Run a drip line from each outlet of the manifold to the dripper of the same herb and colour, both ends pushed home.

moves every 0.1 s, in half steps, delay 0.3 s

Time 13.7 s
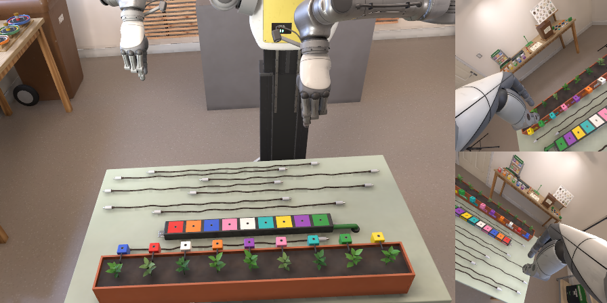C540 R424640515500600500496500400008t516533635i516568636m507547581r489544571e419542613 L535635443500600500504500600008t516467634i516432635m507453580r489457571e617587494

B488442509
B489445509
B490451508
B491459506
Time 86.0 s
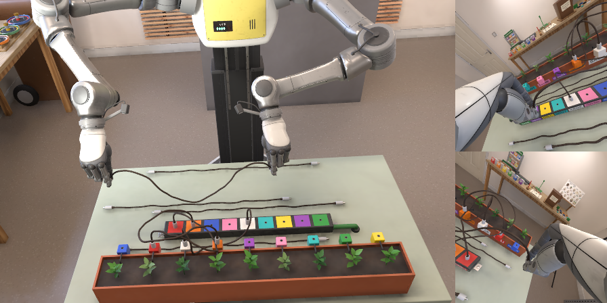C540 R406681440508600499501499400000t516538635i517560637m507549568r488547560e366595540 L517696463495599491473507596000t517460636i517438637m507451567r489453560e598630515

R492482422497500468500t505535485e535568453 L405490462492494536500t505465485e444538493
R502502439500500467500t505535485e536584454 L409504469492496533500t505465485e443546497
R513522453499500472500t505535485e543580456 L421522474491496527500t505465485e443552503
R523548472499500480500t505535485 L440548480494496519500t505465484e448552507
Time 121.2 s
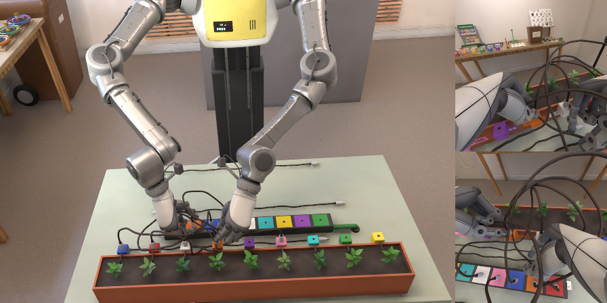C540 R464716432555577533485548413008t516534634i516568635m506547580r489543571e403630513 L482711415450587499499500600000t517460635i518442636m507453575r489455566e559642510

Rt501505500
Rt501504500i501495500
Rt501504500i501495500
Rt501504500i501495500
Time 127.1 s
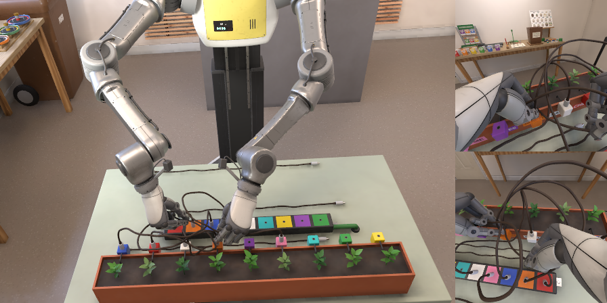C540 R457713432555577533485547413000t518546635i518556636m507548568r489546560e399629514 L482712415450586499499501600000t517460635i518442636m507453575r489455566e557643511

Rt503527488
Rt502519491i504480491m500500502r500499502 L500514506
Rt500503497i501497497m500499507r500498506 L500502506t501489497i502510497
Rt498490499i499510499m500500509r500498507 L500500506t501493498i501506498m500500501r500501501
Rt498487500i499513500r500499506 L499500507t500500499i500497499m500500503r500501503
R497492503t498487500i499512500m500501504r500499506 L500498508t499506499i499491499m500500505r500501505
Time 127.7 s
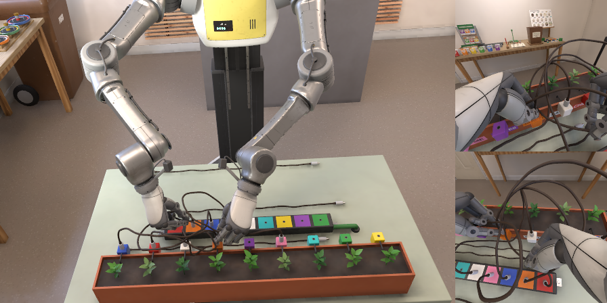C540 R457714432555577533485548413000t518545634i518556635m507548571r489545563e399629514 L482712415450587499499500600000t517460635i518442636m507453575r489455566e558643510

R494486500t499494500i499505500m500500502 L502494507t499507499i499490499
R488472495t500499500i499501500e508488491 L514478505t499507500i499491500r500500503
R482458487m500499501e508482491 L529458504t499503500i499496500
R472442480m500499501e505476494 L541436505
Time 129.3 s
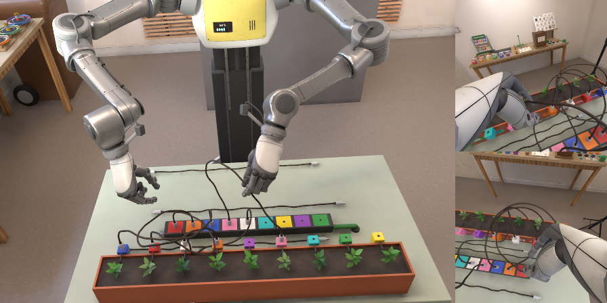C540 R439688440542585532483542411009t516533634i516568635m507547580r489543571e381607523 L505681435462592499498501600008t516467634i517432635m507453580r489456571e597621513

R500496584493488531500 L557500598503500467500e529464513
R498498582494488533500 L557502595503500467500e525464512
R500500584494488533500 L557502595504500466500e523468513
R498502585494488533500e500496503 L558502596504500466500e517472511
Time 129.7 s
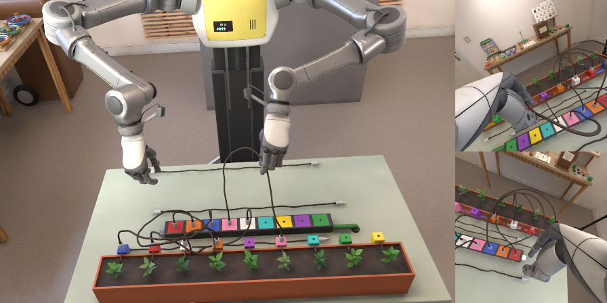C540 R438687457519594529482532407009t516533634i516568635m507547580r489543571e375601529 L517681455483599498498501600008t516467634i517432635m507453580r489456571e606614517

R499500581494488533500e501492499 L557502595504502466500e516472509
R497510568494488533500e509504490 L559512578503500467500e510482507
R498520550494488533500e520510478 L561526558503500467500
R497540521496490531500 L565548527504500466500
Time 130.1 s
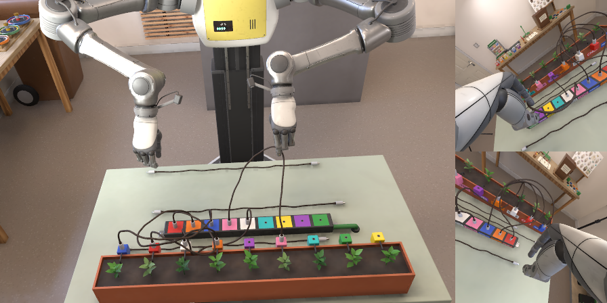C540 R436688474494597525483523404009t516533634i516568635m507547580r489543571e373599531 L530681474506600499498501600008t516467634i517431635m507453580r489456571e611608520

R498550496494490530500 L569562498504500466500
R499562480496490529500 L571574481503500467500
R498564476494490530500 L573578477500500467500
R496566475493490529500 L572578474500500467500e485534492
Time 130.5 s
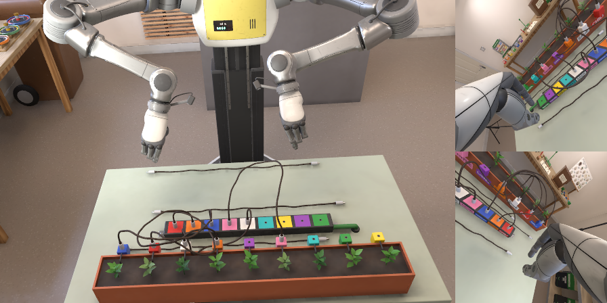C540 R434694479471594519486515402009t516533634i516568635m507547580r489543571e378603526 L544689481528596501498500600008t516467634i517432635m507453580r489456571e612609520

R496566475491490527500e555550464 L572578474500500467500e481536491
R496566475493490529500 L571576473499500469500e478540491
R496566475493488529500 L568578476499500469500e476546491
R498568476493488529500 L561580477500500470500
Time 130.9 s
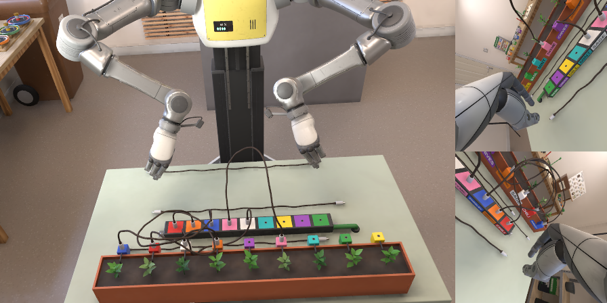C540 R433708473452587512490509401009t516533634i516568635m507547580r489543571e388613518 L560705475549587502498499600008t516467634i517432635m507453580r489456571e610616519

R496570483493490529500 L550578481502500472500
R498560490491492524500 L532564489499500477500
R500546497494492519500 L514548497498500485500
R501524501 L504526501
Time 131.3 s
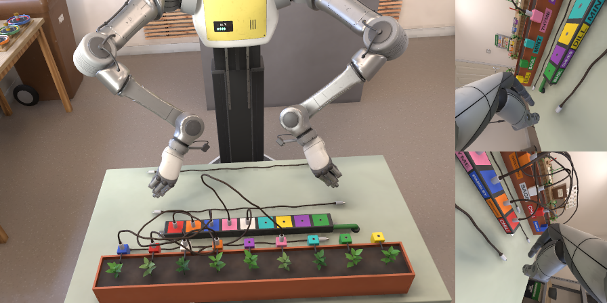C540 R431722467434575505497503400009t516533634i516568635m507547580r489543571e400625513 L573721469567574503497499600008t516467634i517432635m507453580r489456571e604626518

R500508503499498504500 L500508503500500497500
hold
hold
hold
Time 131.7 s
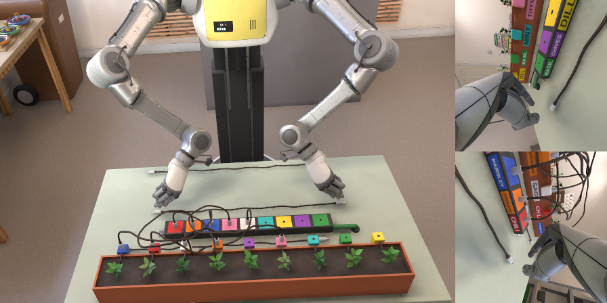C540 R431728466428569500500500400009t516533634i516568635m507547580r489543571e405632512 L576728469572569502497500600008t516467634i517432635m507453580r489456571e601632517

hold
R499498501 L500498500
R497498500 L499498499e491496495
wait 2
L500498503
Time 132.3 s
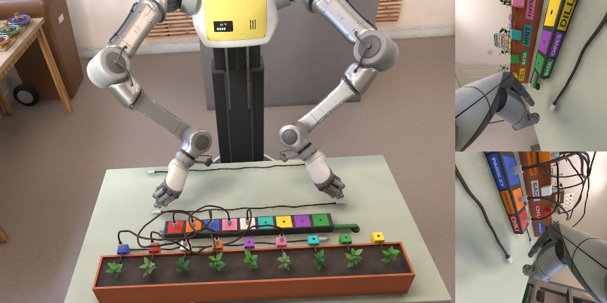C540 R431728466427569500500500400009t516533634i516568635m507547580r489543571e405632512 L576728469572569502497500600008t516467634i517432635m507453580r489456571e600632517

hold
R501508501500500506500e522510493 L500508503500502492500
R501528501500502521500e552534491 L499528501500502479500
R503546500500504533500e578560492 L494546500500502467500
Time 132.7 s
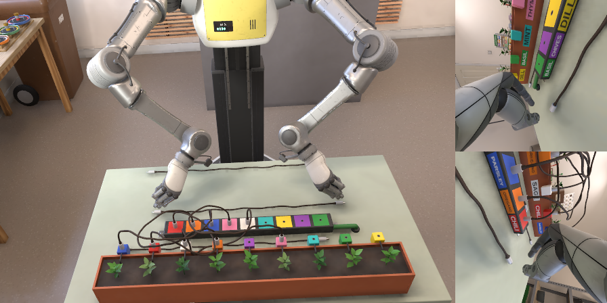C540 R431728466427569500500500400009t516533634i516568635m507547580r489543571e405632512 L575728468572569502497500600008t516467634i517432635m507453580r489456571e600632517

R504552501500504538500e585572499 L496552499500502462500
R503546503500502533500 L494546500500502467500
R502536504499500518500 L496536502501502482500
R500526503 L499526504
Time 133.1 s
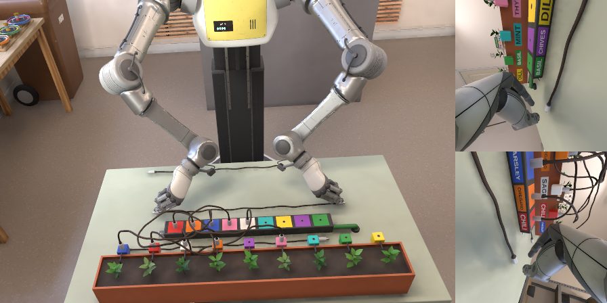C540 R431736466416554502498500400009t516533634i516568635m507547580r489543571e418641511 L576736468584554502498500600008t516467634i517432635m507453580r489456571e589641515

R500522503 L500520506
R501518501 L500516503
R501510501 L500510500
R500510503t500505499i500497499 L500508500
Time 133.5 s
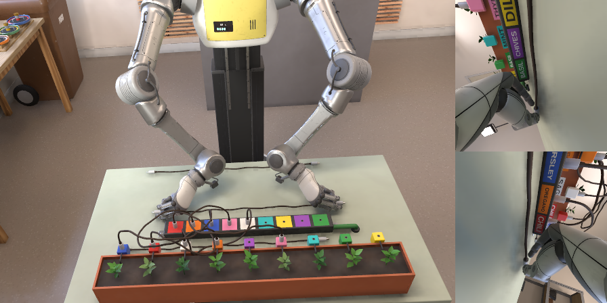C540 R431742466411546502497500400009t516533634i516568635m507547580r489543571e424649513 L575742468589546501499500600008t516467634i517432635m507453580r489456571e583649516

Rt501512497i502489497m500500497r500500497 Lt500498500i500502500
Rt502520494i503482494 Lt501496500i501504500
Rt502522493i503481493m500500496r500500497
Rt502519493m500500497r500500497 Lt501494500i501505500
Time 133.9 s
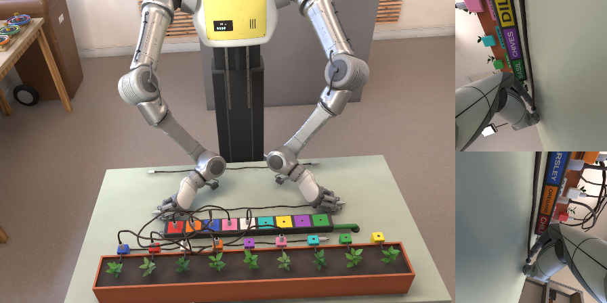C540 R431742466411546502497500400008t516533634i517567635m507547579r489543571e424650513 L575742468589546501499500600008t516467634i516433635m507453580r489456571e582650517

Rt501519494m500500497r500500497 Li501506500
Rt501519493i502487495m500500497r500500497 Lt501493500i501507500
Rt502519493m500500497r500501497 Lt501491499i501508499
Rt502519493i503486495m500500497r500501497 Lt502490499i502510499
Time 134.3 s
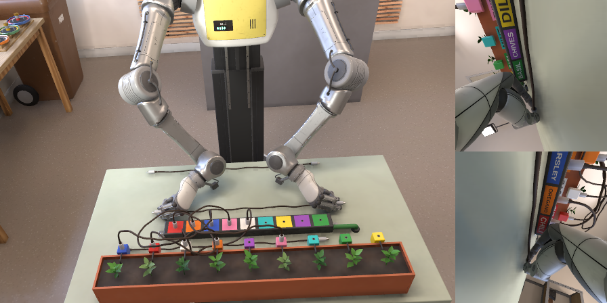C540 R431742466411546502498500400001t516537633i518561633m507547575r489543566e424650513 L575742468589546501499500600007t516467635i516434636m507453580r489456571e582650517

Rt502519493m500500497r500501497 Lt502489499
Rt502519494m500500497 Lt502489498
Rt501519494m500501497r500501498 Lt502486496i502514496m500500499
Rt501519494 Lt503478492i504521492m500500497r500500497
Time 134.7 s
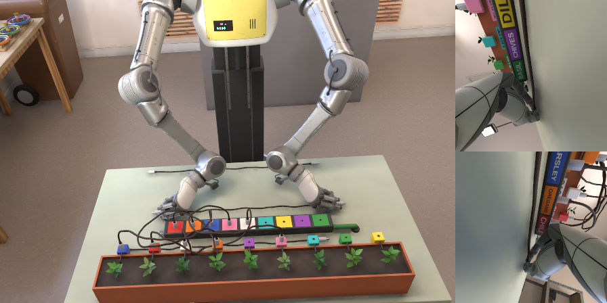C540 R431742466411546502498499400000t516537633i518561633m507547571r489544563e424650513 L575742468589546501499500600003t516465636i517437637m507453580r489456571e582650516

Rt501519493m500501499r500502499 Lt504471489i505527489m500500496
Rt501519493 Lt503472490r500500497
Rt501519493 Lt503474490m500500497r500500497
Rt501519493 Lt503474490m500500497r500500497
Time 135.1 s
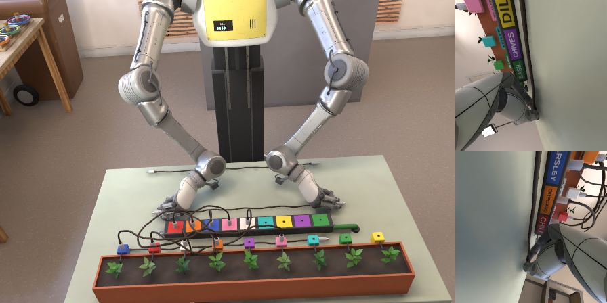C540 R431742466411546502497499400001t516537634i518561633m507548568r489546561e424650513 L575742468589546501499500600000t516462636i517439637m507453577r489456569e582650516

Rt501519493 Lt503474490m500500497r500499497
Rt501519493 Lt503474490m500500497r500499497
Rt501519493 Lt503474490m500500497r500499497
R500508503501502496500t502525490i503480491 L503504503500498506500t504468486i507533484m500500497r500499497
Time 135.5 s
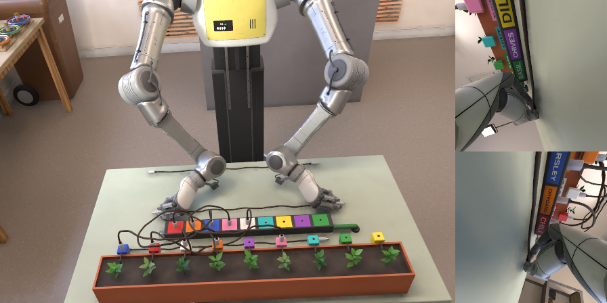C540 R431742466411546502497499400001t516537634i518561633m507548568r489547560e424650513 L575742468589546501499500600000t516462635i517439637m507453573r489456565e582650516

R503500503497504489500t503526489i504479490 L506494503501500511500t504466485i507534483m500500497
R507490501492508482500t503527489i504477490 L510478501499500518500t504466485i507535483m500499497r500499498e539462495
R511476502486512474500t503528489 L513458501500500527500t504466485r500499499e558442496
R513464501483516471500t503527489 L514444499499500534500t503469487i506532485r500499499e574432502
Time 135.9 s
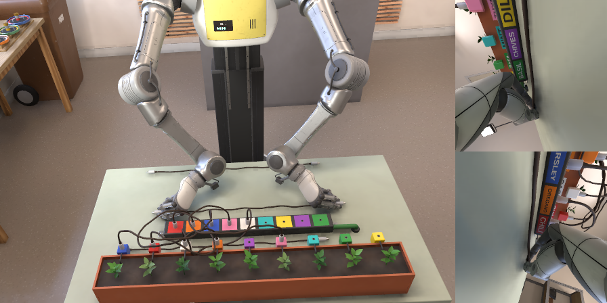C540 R431742466412548503496498400001t516538634i518560633m507548568r489547560e423649513 L575742468587549501499500600000t516462635i517439637m507452570r489455561e584648516

R513458501482518470500t502520492i503482492m500501499 L515440498497500536500t504466485i507534483e575432509
R516462501482518470500t500511497i501489496r500500499 L515442495499500534500t504466485
R518466501480516471500t500510497i501490497e476480500 L515446492499500534500t504466485
R521468498480516471500t501510497 L515450489499500534500t503469487i506532485
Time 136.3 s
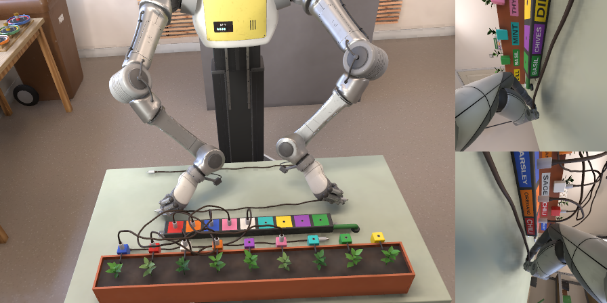C540 R434737466424564505485490402000t517539633i518562634m507549568r489547560e416644513 L578733467575566500499500600000t516462635i517439637m507451568r489453560e598635517

R525468496482516470500t501511496 L514452488499500534500t503468486i506533484
R530470497482518470500t501511496 L512454484499500534500t504466485i507534483
R531472499483518471500t500511497i502489496r500500501 L511454483499500534500t503469487i505532485
R532472497483516471500t500510497 L509456478499500534500t503466485i506535483e544460529
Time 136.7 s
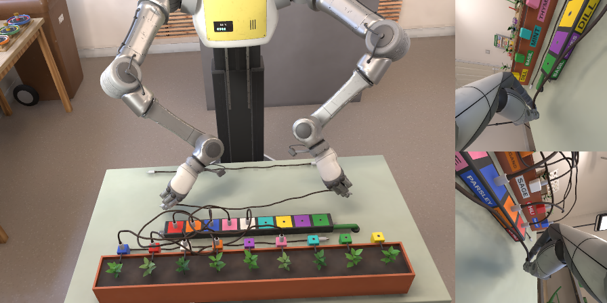C540 R439731465440580503470481406001t517538634i517562635m507549567r489547559e411641513 L580724465557582500499501600000t516462635i518439637m507451568r489453560e612624522

R532474494482516470500t500510497 L509458476500500535500t504466485e537464525
R538476494482516470500t500511496e497502503 L507462471500500535500t503469487i505532485e534472525
R541478494482516470500t500511496e503504503 L504464469499500534500t504467485i506535483e529480524
R545476492482516470500t500511497e507506501 L503464464499500534500t504466485
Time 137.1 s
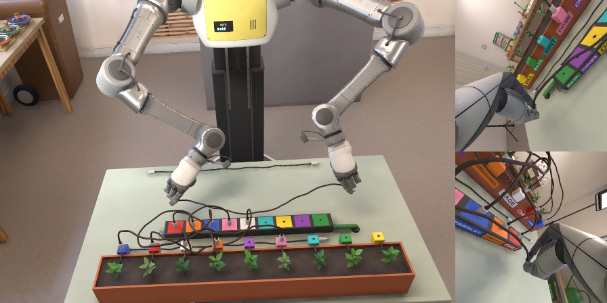C540 R447726464458591498455478414001t516538634i517562635m507549567r489547560e407641514 L581715460536593499499501600000t516461635i518439637m507451568r489453560e622616529

R548482492483516471500t500512496i502488495 L498470463499500534500t503467485
R553480489482516470500t500511497i502490496 L492468458499500534500t504467486
R560482490482516470500t500511496 L484470455497500533500t503469487i506533485
R566484490482516470500t500514495i502487495e531522499 L479470451496500534500t503468486i506534484
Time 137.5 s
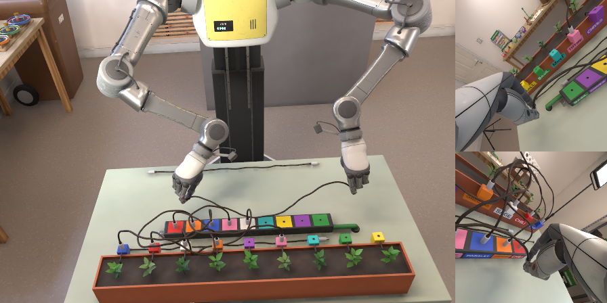C540 R457721461478597490440479423001t516538634i518562634m507549567r489547560e407642515 L581709453512599499499501600000t516461635i517439637m507452568r489453560e627612533

R569486490480516471500t501517494i502484494e538522497 L475474450497500536500t503471488i506531486
R574486487480516471500t501519493i503481492e542526498 L469478448499502534500t503468486i506534484
R579488488482516470500t501522491i504479490e547532499 L462480446499502534500t504467485i507535482
R582490488482516470500t502525490i505477489e554532500 L455480445497500533500t504467485
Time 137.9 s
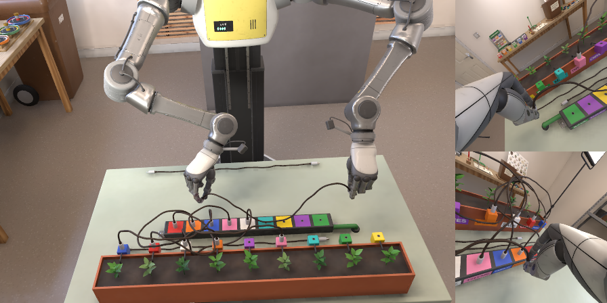C540 R472718458497598479428483433001t517538634i517562634m507549567r489547560e412646515 L576703442488599498499502600000t516461635i517439637m507452568r489453560e627611533

R584492488483516471500t502526489i505475488e559528500 L452482446497498533500t504466485i507535483
R589492486485514475500t502526489i505476488e571526500 L445484444498500528500t503468487i506531485
R596492484488510481500t502526489e583520498 L442488442498500520500t504466485i507534483
R591500483491506486500t502526489e591514499 L439494445498500511500t504466485
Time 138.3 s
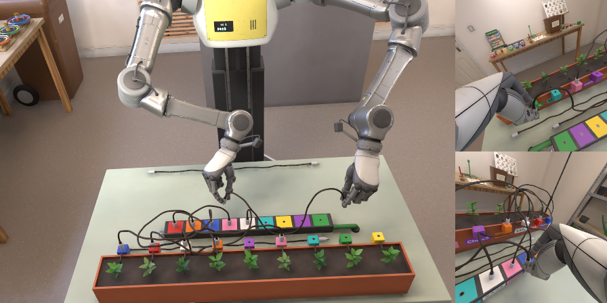C540 R490716455514593466418492444001t517538634i517561634m507549567r489547560e423652515 L567700431464593498499502600000t516462635i517440637m507452568r489453560e622613528

R583510481t502526489e591510502 L439508455497498506500t504466485
R567526480t502526489e584510506 L445524469t504466485
R543540482499500499500t502526489e567514510 L458542486500500500500t504466485
R522542488t502526489e544514511 L471544496t504466485
